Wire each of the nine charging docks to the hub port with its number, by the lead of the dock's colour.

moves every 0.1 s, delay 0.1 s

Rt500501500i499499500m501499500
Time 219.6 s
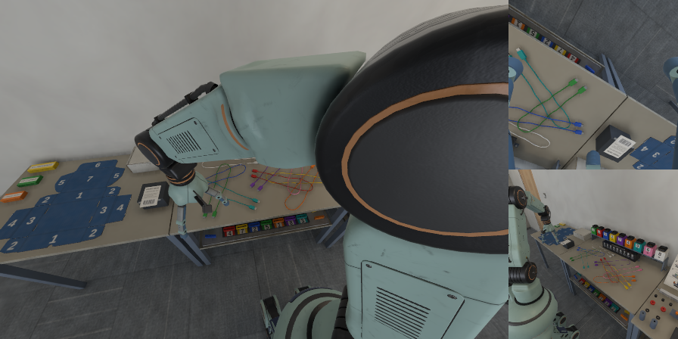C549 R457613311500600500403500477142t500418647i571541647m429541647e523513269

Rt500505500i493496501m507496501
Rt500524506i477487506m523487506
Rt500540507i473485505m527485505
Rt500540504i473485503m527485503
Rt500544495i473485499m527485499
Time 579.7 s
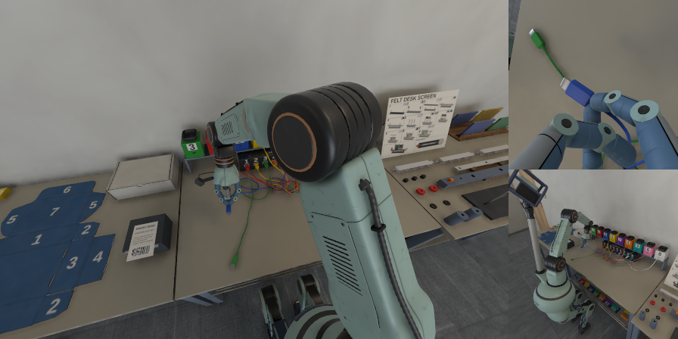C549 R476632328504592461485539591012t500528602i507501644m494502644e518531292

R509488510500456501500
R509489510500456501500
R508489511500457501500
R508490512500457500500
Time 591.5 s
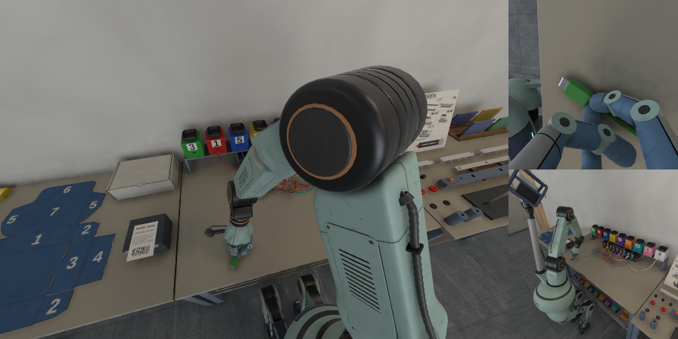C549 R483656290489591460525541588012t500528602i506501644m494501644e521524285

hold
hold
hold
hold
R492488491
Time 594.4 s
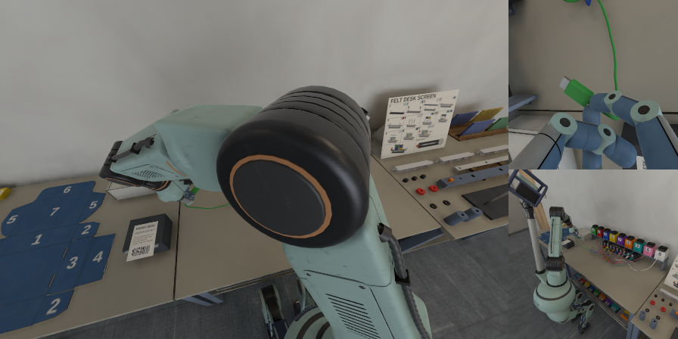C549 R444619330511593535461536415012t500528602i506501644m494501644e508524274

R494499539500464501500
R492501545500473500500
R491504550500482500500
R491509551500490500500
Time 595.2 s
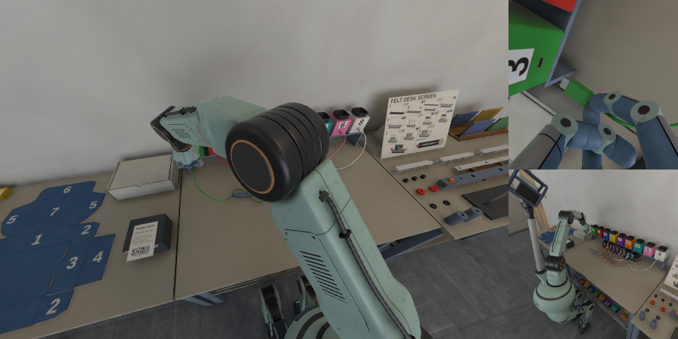C549 R437622367489594533515535407012t500528602i506501644m494501644e505538290

hold
R500500500501500501500
hold
hold
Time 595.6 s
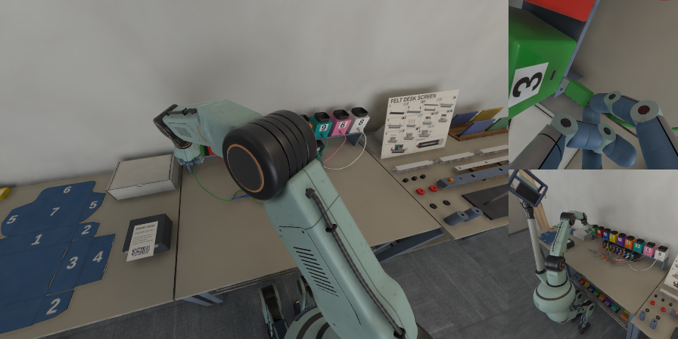C549 R436623371488593534515535408011t500528602i506501644m494501644e504541293

R498500505498498495500
R497499509497496492500
R497500508498497494500
R499500505
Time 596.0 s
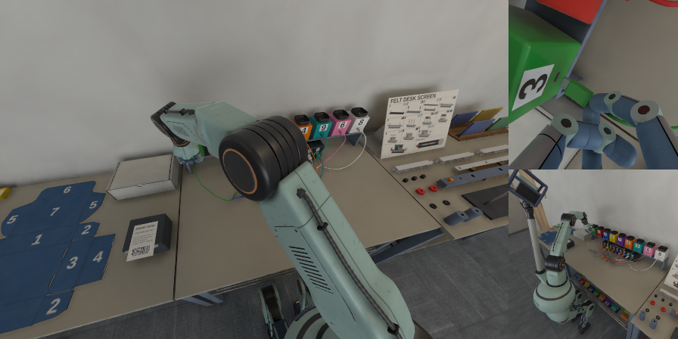C549 R436623373493595531520532407012t500528602i506501644m494501644e501545295

R500499504
R499499505
R499500505
R499500505500500500500
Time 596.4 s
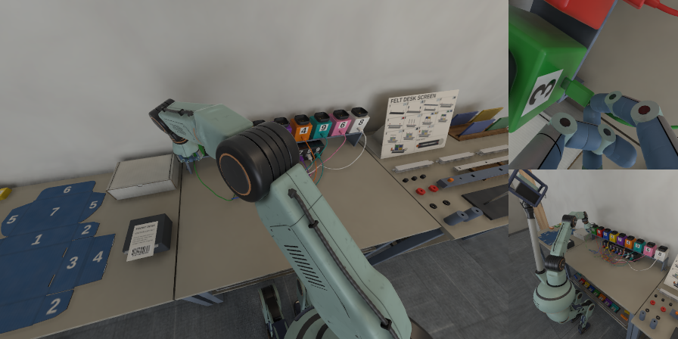C549 R435623375494595531521531407012t500528602i506502644m494502644e500548296

R499500506
R499499507
R499499507
R499500508
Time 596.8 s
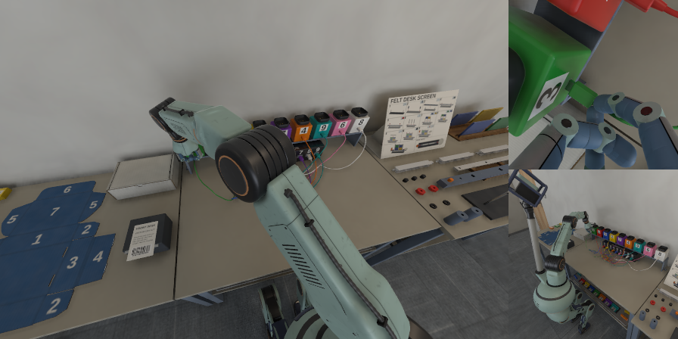C549 R435623377495595530521531407014t500528602i507506645m494506645e499550297

R498500508i487492491m512493492
R498500509i487490491m512491492
R498500509
R498500510i488488491m511489492
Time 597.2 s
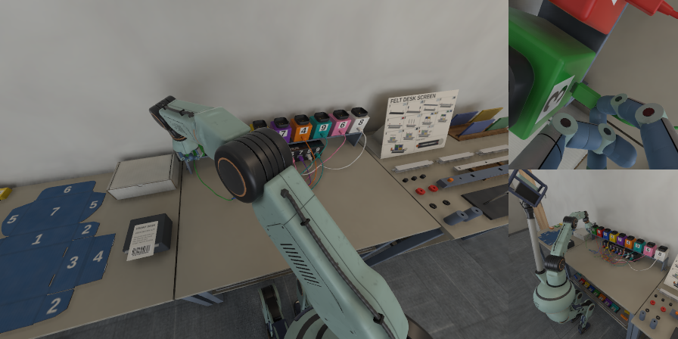C549 R435622379495595530521530407018t500528602i507510645m494510646e498552299

R498500510
R498500510
hold
R499501508
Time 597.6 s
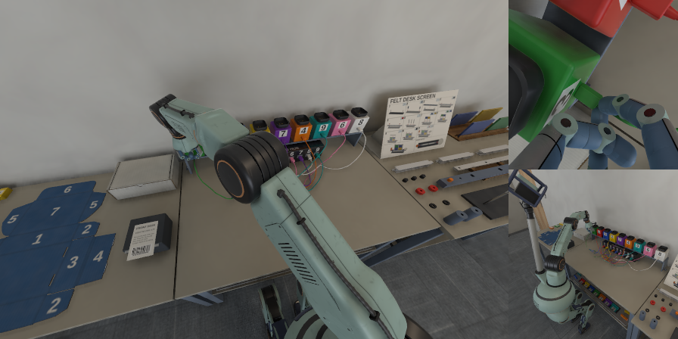C548 R434622380495595530521530407020t500528602i507512646m495511646e497554300

hold
hold
R501502500
R502503494
R502502495
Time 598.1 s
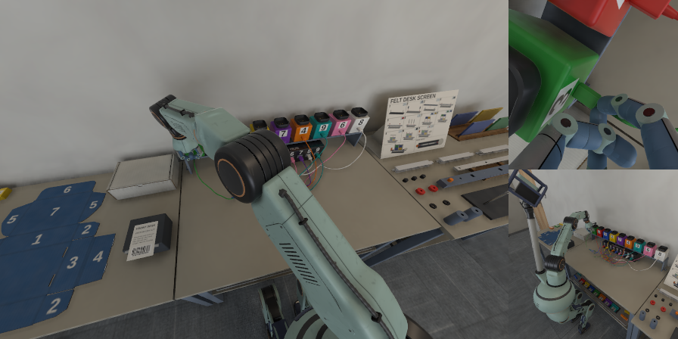C549 R435622379495595530521530407016t500528602i507508645m494508645e498553299

hold
hold
hold
Ri505503499m494504500
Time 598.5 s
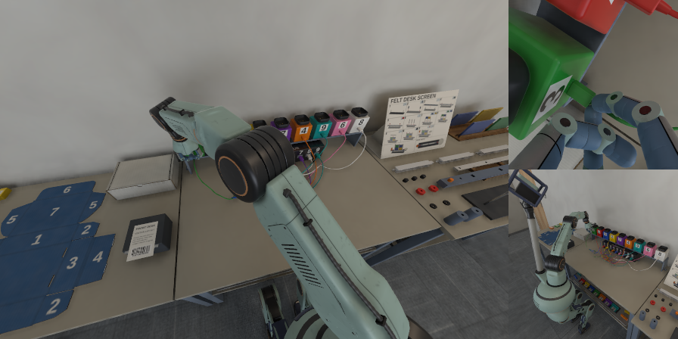C549 R435623378495595531521531407012t500528602i507503644m494503644e499550298

Ri511506499m489507500
Ri511506499m489506499
Ri510506501m490506501
R500501499i502502502m497501502
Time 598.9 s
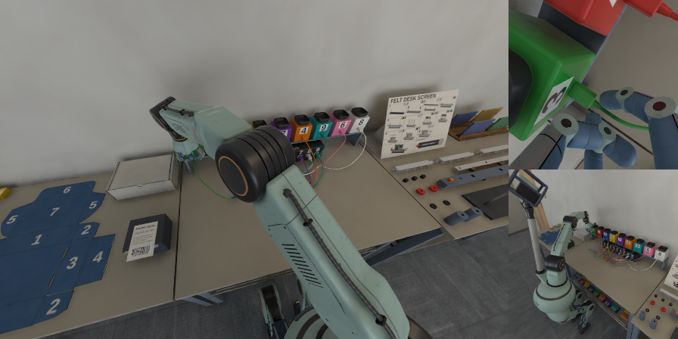C549 R435623378494595531521531407027t500528602i516508643m485509644e499550298

Ri498500503m501499503
hold
Ri498499501
Rm502499500
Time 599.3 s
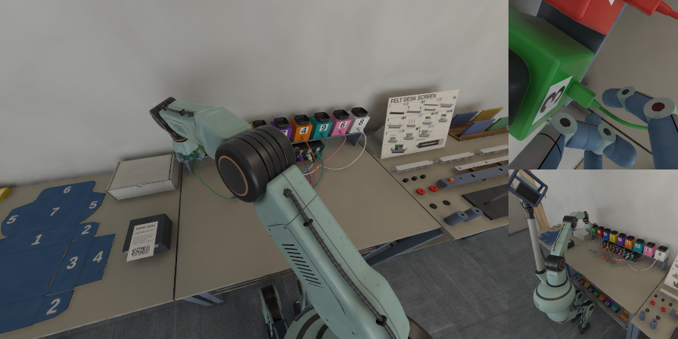C549 R435623378494595531521531407028t500528602i516509646m484509647e499550297

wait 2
R504483492
R510468481499501500500
R519467466499503500500
R525476456498503500500
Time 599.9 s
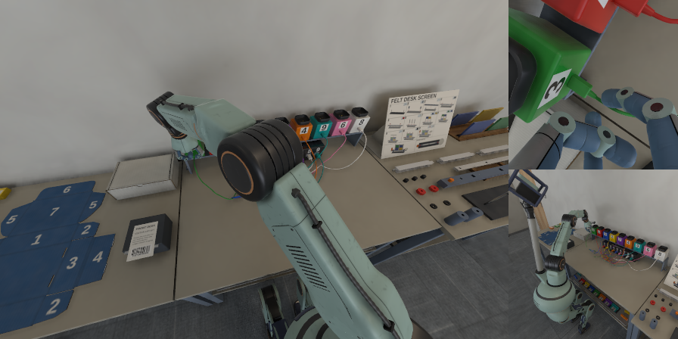C549 R438614372495595530520531407026t500528602i515509646m485508647e504539291

R529483451498503500500
R531488449498503500500
R530491451498503500500
R527492456498503499500
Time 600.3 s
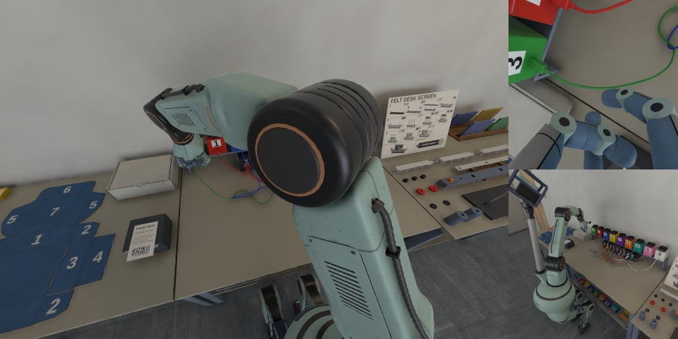C549 R449608354495595529516530406026t500528602i515509646m485508647e515525281

R522494464498502499500
R517496472
R510498485
hold
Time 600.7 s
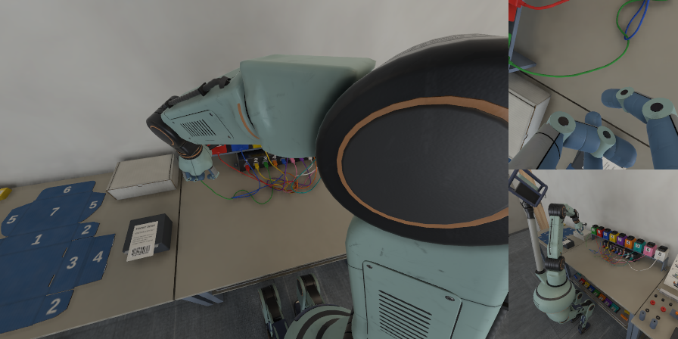C549 R459605337496596528513529405026t500528602i515509646m485508647e526515270

R499501500
R499500500499501500500
hold
hold
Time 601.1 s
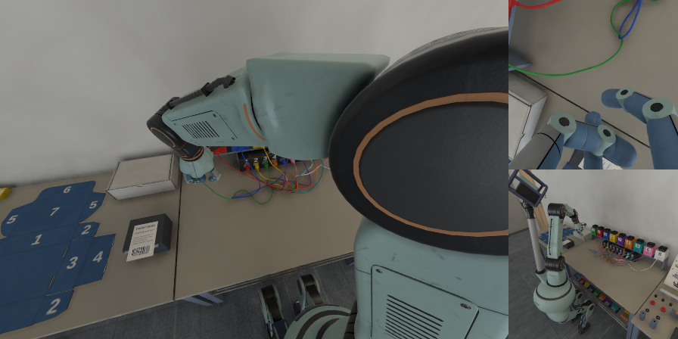C549 R459605336496596527513528405026t500528602i515509646m485508647e526515270

Rt500488521i501501501m498501500
Rt500455541i512506501m488507500
Rt500434538i522512500m478513500
Rt500443521i521512500m479512500
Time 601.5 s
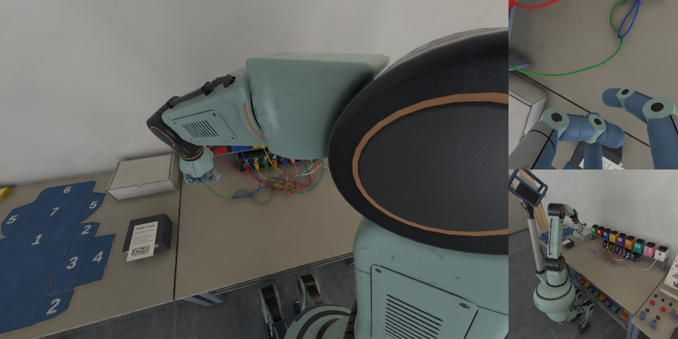C549 R459605336496596527512527405021t500513626i518511647m482510647e526515270

Rt500469505
hold
hold
Rt500498500
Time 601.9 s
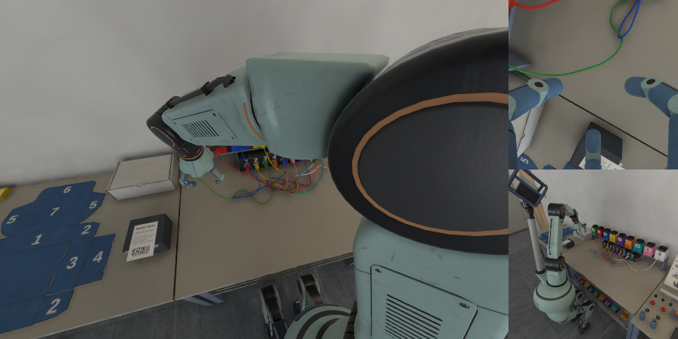C549 R459605336496596527512527405071t500457646i538522647m462522647e526515270

hold
hold
hold
hold
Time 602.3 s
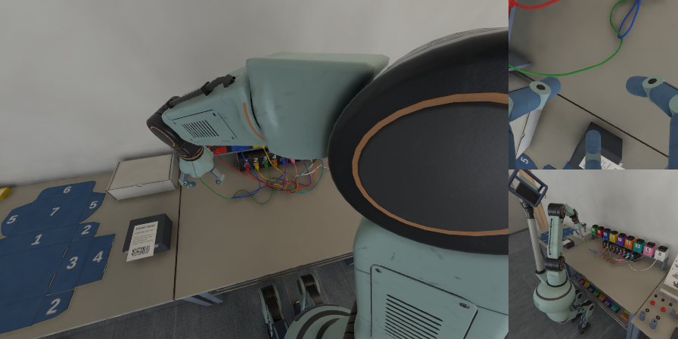C549 R459605336496596527512527405074t500455646i539523647m461522647e526515270

hold
hold
hold
hold
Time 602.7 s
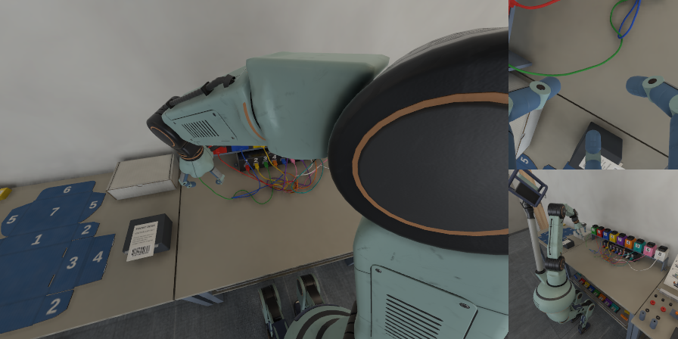C549 R459605336496596527512527405074t500455646i539523647m461522647e526515270

done
